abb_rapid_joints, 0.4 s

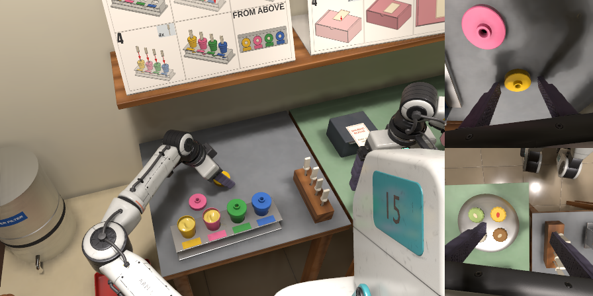R joints 122 40 -96 99 -63 101 -119, 422 -177 169, 0 0 -100, 0 100 0, 128. L joints 95 47 -94 79 107 -66 -31, 602 206 19, 23 -40 -88, 86 50 0, 74. Torso joints 207. Base. Camera -87 225 932, 66 -2 -75, -9 -99 -5
T_ROB_R: MoveAbsJ [122.2,39.9,-95.7,99.3,-63.1,100.7,-119.2], vmax, fine, tool0;
T_ROB_R: g_MoveTo 128.0;
T_ROB_L: MoveAbsJ [94.5,46.5,-94.1,78.7,107.2,-65.5,-30.8], vmax, fine, tool0;
T_ROB_L: g_MoveTo 74.4;
Set_torso [207.3];
Set_base [0.0,0.0,0.0];

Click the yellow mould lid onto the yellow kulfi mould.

T_ROB_R: MoveAbsJ [122.1,39.9,-95.8,99.4,-63.2,100.6,-119.2], vmax, fine, tool0;
T_ROB_L: MoveAbsJ [94.7,46.4,-95.1,78.7,107.4,-64.6,-30.8], vmax, fine, tool0;
Set_torso [208.5];
Set_base [-0.2,0.0,0.0];
